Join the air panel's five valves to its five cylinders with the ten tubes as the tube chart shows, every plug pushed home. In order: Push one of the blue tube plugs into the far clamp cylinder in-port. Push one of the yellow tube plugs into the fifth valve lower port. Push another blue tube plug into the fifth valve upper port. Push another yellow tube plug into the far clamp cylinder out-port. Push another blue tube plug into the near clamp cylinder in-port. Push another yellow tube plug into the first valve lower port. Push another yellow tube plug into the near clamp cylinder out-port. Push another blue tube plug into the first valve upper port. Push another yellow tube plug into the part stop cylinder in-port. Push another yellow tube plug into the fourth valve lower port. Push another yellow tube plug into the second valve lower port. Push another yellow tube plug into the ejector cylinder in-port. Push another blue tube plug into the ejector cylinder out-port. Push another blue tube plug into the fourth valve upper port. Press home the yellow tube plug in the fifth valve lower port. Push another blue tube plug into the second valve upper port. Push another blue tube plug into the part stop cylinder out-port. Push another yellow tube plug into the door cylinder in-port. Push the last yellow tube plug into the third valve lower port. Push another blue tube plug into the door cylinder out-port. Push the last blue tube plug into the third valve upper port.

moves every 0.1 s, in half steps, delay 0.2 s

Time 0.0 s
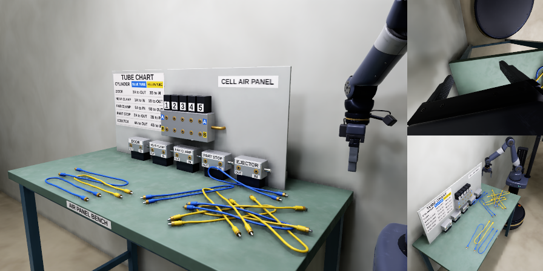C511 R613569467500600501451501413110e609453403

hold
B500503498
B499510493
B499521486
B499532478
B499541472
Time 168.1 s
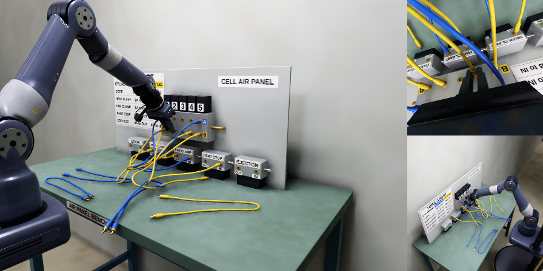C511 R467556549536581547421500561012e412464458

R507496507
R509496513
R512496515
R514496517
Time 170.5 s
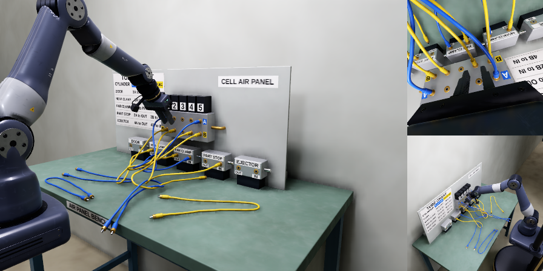C511 R465546546536580548420500561028e409459453

hold
R500498496
R497492494
R495482490
R494470483
R497462472498500502500
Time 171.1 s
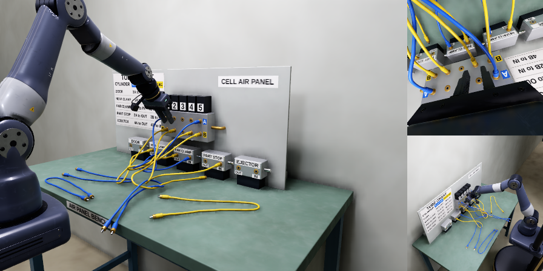C511 R465545546536580547420500561028e409458452

R514464458496498502500
R532472446494498503500
R557488431492496505500
R576500421493496507500
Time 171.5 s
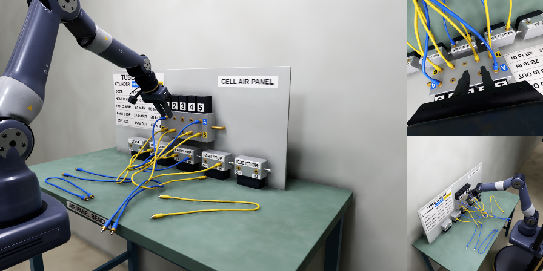C511 R465539540535581547420500560028e407455446

R586510416491496507500
R588514416491496507500
R586522420491496507500
R582530425492496505500
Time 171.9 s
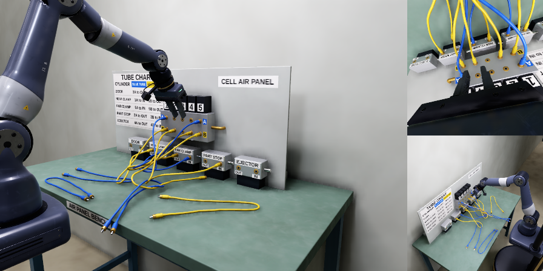C511 R480538524530585543418500558028e412454440

R566550443494498503500
R552572462496500502500
R531590491498500500500
R511598513
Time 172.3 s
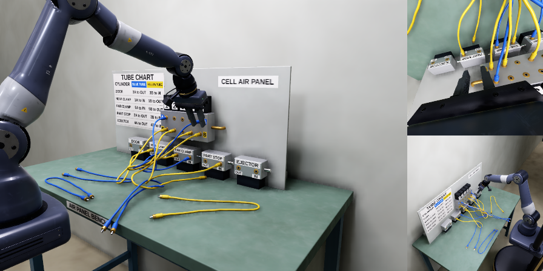C511 R498545509525589539417500555028e423457438

R499596526
R493592533
R492584533
R491572529
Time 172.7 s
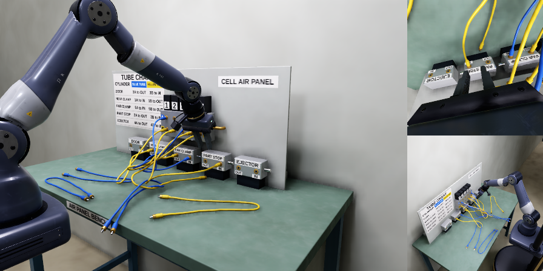C511 R502566510525589538417500555028e432466445

R492560523
R496550519
R497536512
R499524506
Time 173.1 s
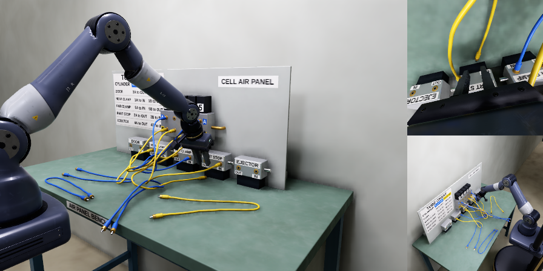C511 R500583517525589538417500555028e437474453

R498508502
hold
hold
hold
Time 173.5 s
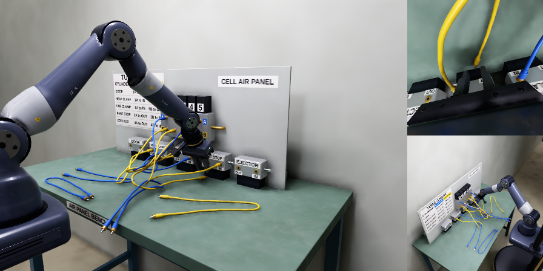C511 R500588519525589538417499555028e439478456

hold
hold
hold
R496508502496500500512
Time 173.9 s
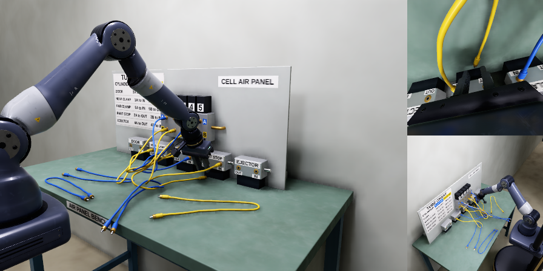C511 R500588519525589538417500555028e439478456

R494520505492498503500
R493530507492498505500
R495534507494498503500
R496530502
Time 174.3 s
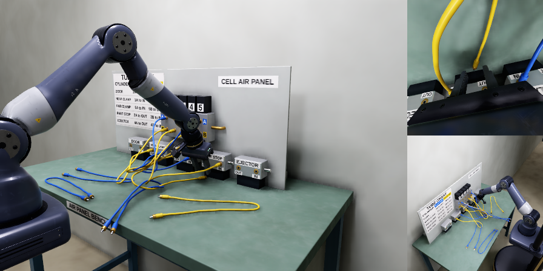C511 R500591520523590536416500554040e440480457

R498522500496500500500
R498510498
hold
hold
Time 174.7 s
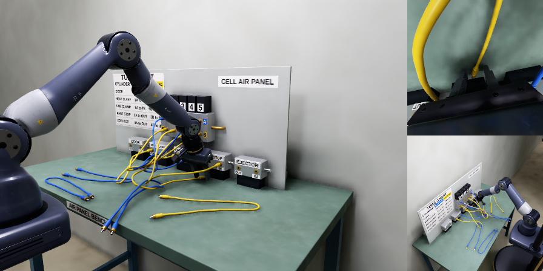C511 R499597521521592534416500554040e441484460

hold
R500498498500500498460
hold
R500498498
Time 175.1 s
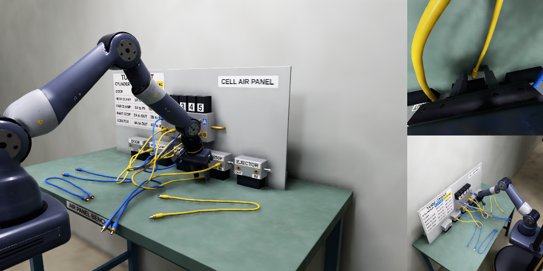C511 R499597521521592533416500554038e441484460

hold
hold
hold
hold
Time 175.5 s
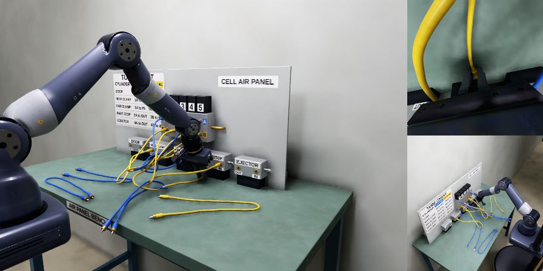C511 R499597521522592533416501554012e441484460

hold
R499490494
R499476490
R500454484
R502434478
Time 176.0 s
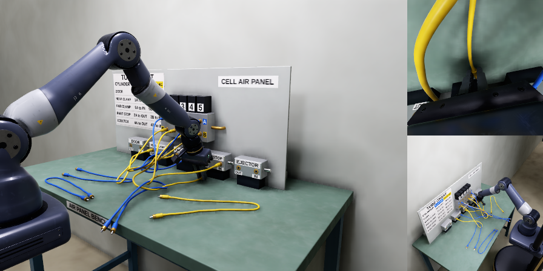C511 R499596520522592533416501554011e441484459

R501416476
R502402480
R504398479502500502500
R509402475504500502500
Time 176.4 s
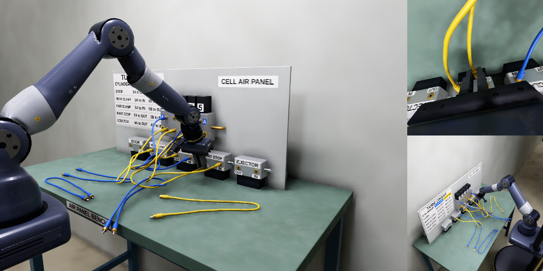C511 R499584516522592533416501554011e437475454

R522428459506502501500
R534474442504504500500
R549512428504506498500
R559532415504506498500
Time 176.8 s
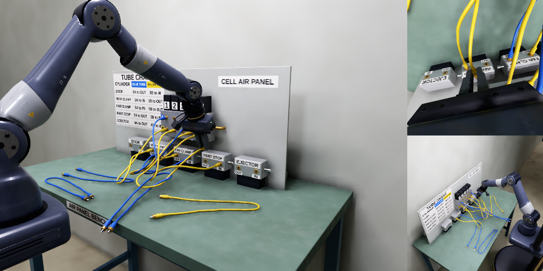C511 R502565510523591534416500555011e432466446

R571534414504506498500
R578524423504506496500
R583516435504506496500
R581514449502506496500
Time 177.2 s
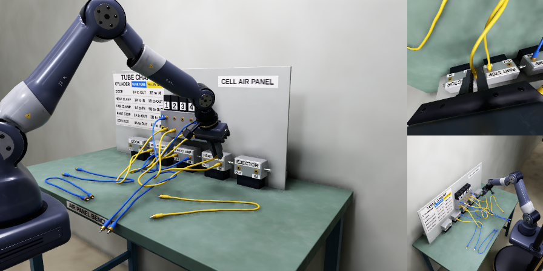C511 R515570493525590536419499558011e439468439

R571520470502504498500
R553528490502502498500
R537534506
R522534516
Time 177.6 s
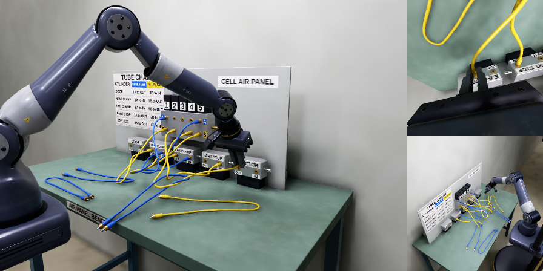C511 R532574482528589537421500561011e449475434

R514528515
R509516511
R503506506
R500500502
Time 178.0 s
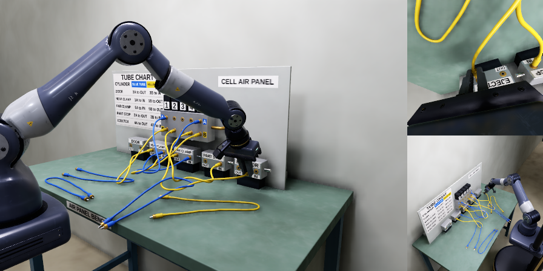C511 R537581484529588537421500562011e455483437

hold
hold
R502498502498500500500
R505498506496500502500
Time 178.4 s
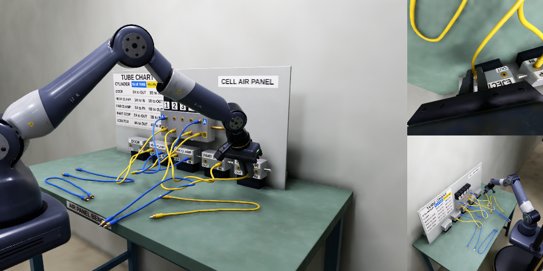C511 R538582485529588537421500562011e455484437

R509498509494498505500
R513498513492496505500
R513498513
R509498511496498500500
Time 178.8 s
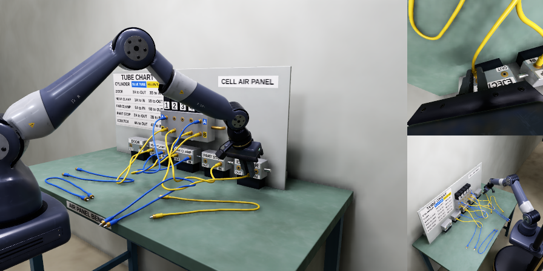C511 R539582486527590535421500562011e456486438

R507498509498500500500
R507498509
hold
hold
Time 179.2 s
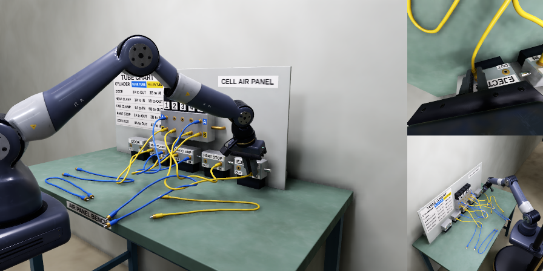C511 R541582489525592532421500561011e458489440

hold
R507498509
R511498513
R514498517
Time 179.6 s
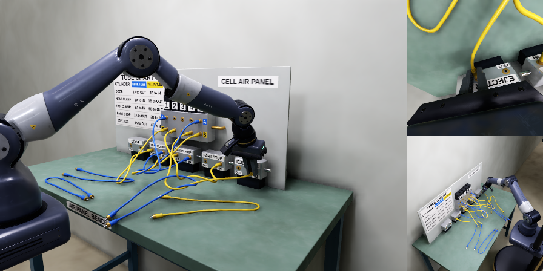C511 R541582489524592531421500561011e458490440

R514498519
R512498515
hold
hold
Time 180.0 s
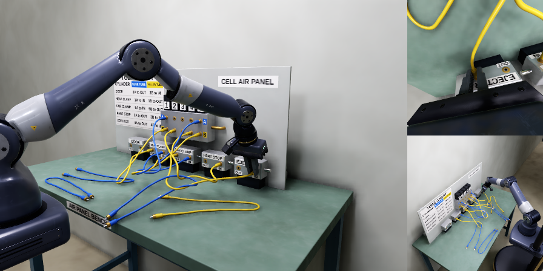C511 R542582490523592531421500561011e459492441

R504498504
R498498496
R495498494
hold
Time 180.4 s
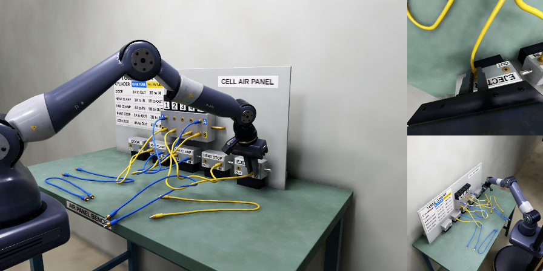C511 R542582490524592531421500561011e459491441

hold
R498498498500498502517
R498496500
R496488496
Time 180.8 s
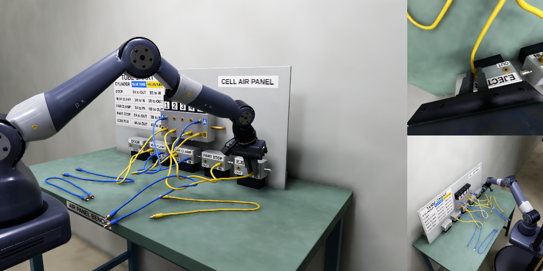C511 R542582490525591532421501561011e458490441

R491478491
R486466485
R484458482
R486460483
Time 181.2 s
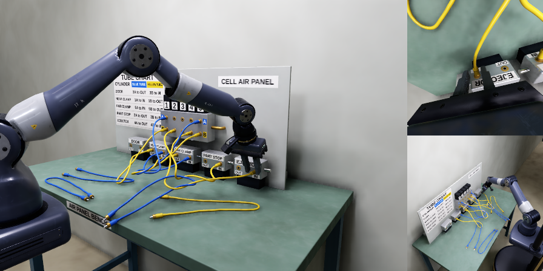C511 R542580489524592532420500560028e458489440

R491470487
R495486492
R498494496
hold
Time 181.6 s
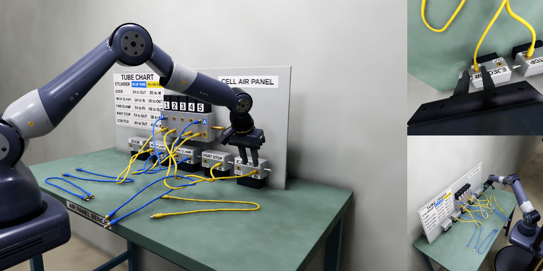C511 R539572486524591532420500560028e454482438

hold
hold
hold
hold
hold
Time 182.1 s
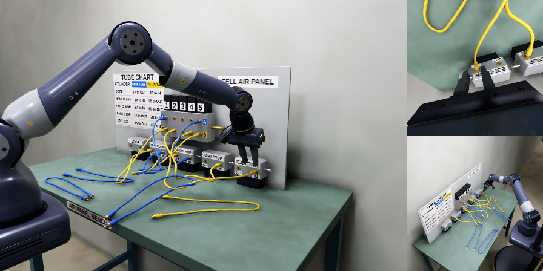C511 R539572486524592532420500560028e454482437

hold
hold
hold
hold
hold
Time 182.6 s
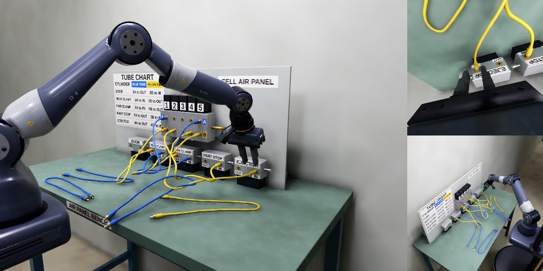C511 R539572486524592532420500560028e454482437

hold
hold
hold
hold
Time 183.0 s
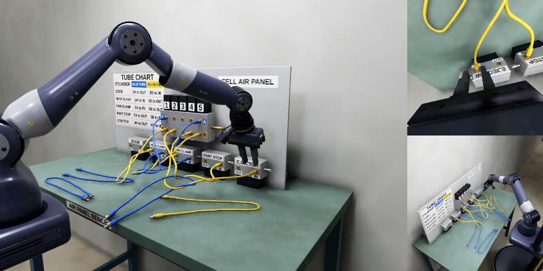C511 R539572486524592532420500560028e454482437

hold
hold
hold
hold
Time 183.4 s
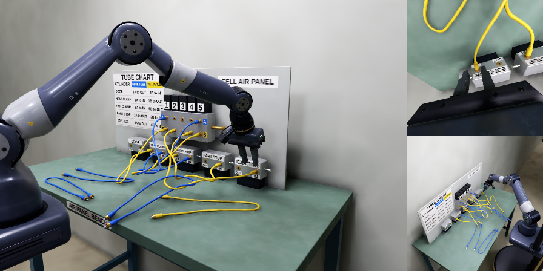C511 R539572486524592532420500560028e454482437

R496492496
R495486494
R493476489
R488468485
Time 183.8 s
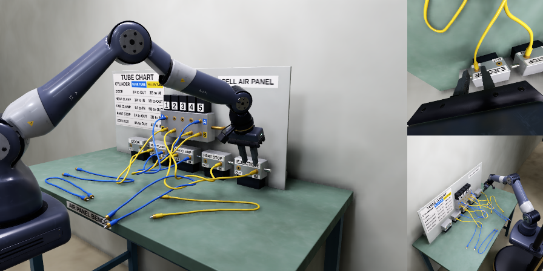C511 R539571485524592532420500560028e454482437

R486462483
R486464485
R491472489
R493482493
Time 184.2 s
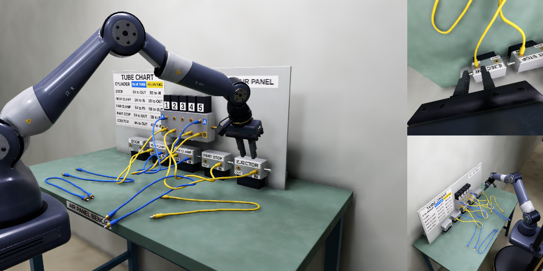C511 R537564483524591532420500560028e451477435

hold
hold
hold
B500504500
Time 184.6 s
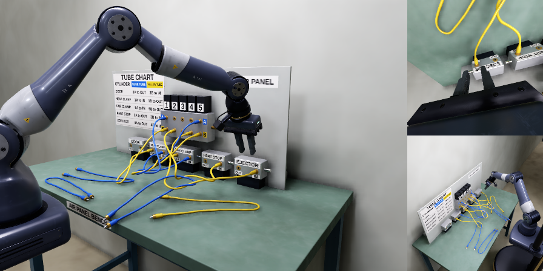C511 R536561481524592532420500560028e449474434

B500515501
B500531502
B500544502
B500552503
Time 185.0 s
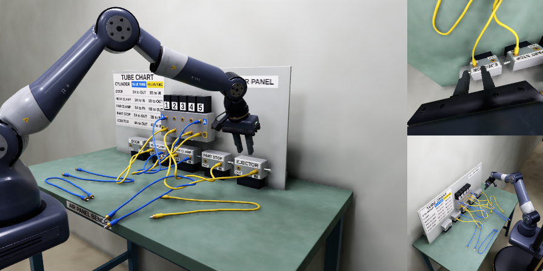C511 R533562484524592532420500560028e447475436

B500554503
R498498498 B500549503
B499540502
B499528501
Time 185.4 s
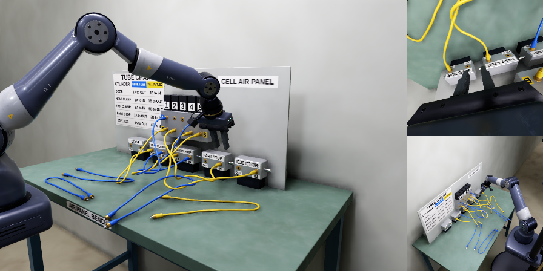C511 R514561500524592532420500559028e430474450

B500513501
hold
hold
hold
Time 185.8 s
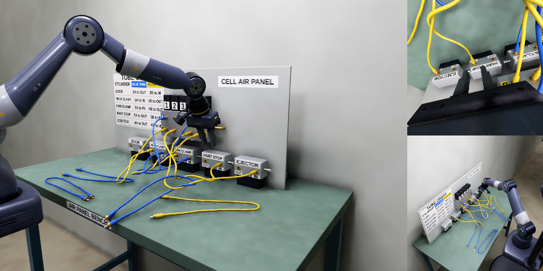C511 R506561507524592532419500559028e420474458

hold
hold
hold
R496490496
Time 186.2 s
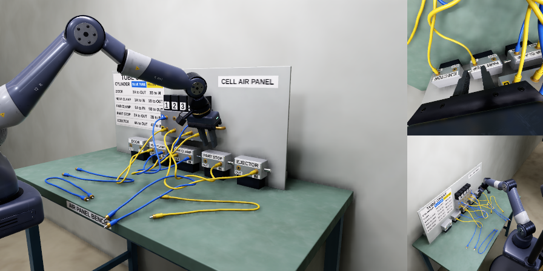C511 R506561506524592532419500559028e420474458

R493482491
R488468483500502500500
R484458478500506500500
R479456472500518500500
R474462467500530500500
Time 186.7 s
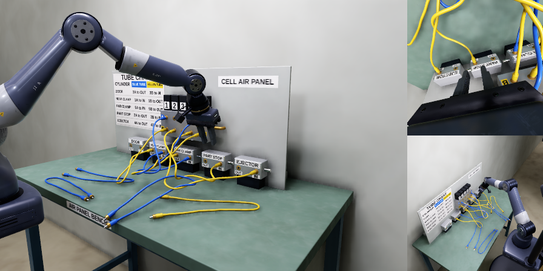C511 R505558505524592532420500560028e418472456

R472472465498542500500
R470484461498552502500
R470494461498556502500
R469498459498558502500
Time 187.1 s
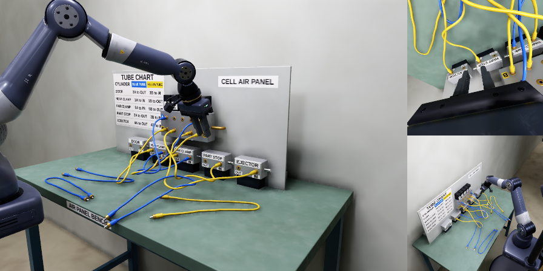C511 R500550498530592526434500575028e410464453

R467504459498560502500
R467506459498560502500
R465508459500562502500
R465510459500562500500
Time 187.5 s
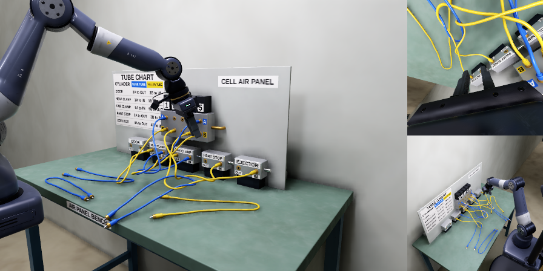C511 R494550489537592511472500596028e402459452

R465510459498560500500
R463510460498560502500
R463512458500562502500
R463512458500562502500
